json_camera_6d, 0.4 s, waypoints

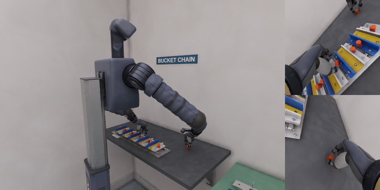R 333 376 1209, 1 98 20, -21 -20 96, 5, tips 17 33 124, 17 60 126, 7 45 63, -10 43 56, -22 42 51. L 0 318 1327, 4 98 19, -90 12 -41, 19, tips 15 -23 125, 15 -71 126, 6 -43 74, -10 -40 66, -21 -39 60. Base. Camera 617, -2 -98 -18
{"right": {"position": [0.333, 0.376, 1.209], "rotation": [-0.978, 0.056, -0.199, -0.206, -0.195, 0.959], "gripper": 0.005, "thumb": [0.017, 0.033, 0.124], "index": [0.017, 0.060, 0.126], "middle": [0.007, 0.045, 0.063], "ring": [-0.010, 0.043, 0.056], "little": [-0.022, 0.042, 0.051]}, "left": {"position": [0.000, 0.318, 1.327], "rotation": [0.428, 0.152, -0.891, -0.903, 0.119, -0.413], "gripper": 0.019, "thumb": [0.015, -0.023, 0.125], "index": [0.015, -0.071, 0.126], "middle": [0.006, -0.043, 0.074], "ring": [-0.010, -0.040, 0.066], "little": [-0.021, -0.039, 0.060]}, "base": [0.000, 0.000, 0.000]}

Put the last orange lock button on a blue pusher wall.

{"right": {"position": [0.333, 0.376, 1.209], "rotation": [-0.978, 0.056, -0.199, -0.206, -0.195, 0.959], "gripper": 0.000, "thumb": [0.018, 0.047, 0.119], "index": [0.019, 0.045, 0.120], "middle": [0.007, 0.045, 0.063], "ring": [-0.011, 0.043, 0.056], "little": [-0.022, 0.042, 0.051]}, "left": {"position": [0.001, 0.337, 1.330], "rotation": [0.426, 0.153, -0.892, -0.904, 0.119, -0.411], "gripper": 0.019, "thumb": [0.015, -0.024, 0.125], "index": [0.015, -0.071, 0.125], "middle": [0.006, -0.043, 0.074], "ring": [-0.010, -0.040, 0.066], "little": [-0.021, -0.039, 0.060]}, "base": [0.000, 0.000, 0.000]}
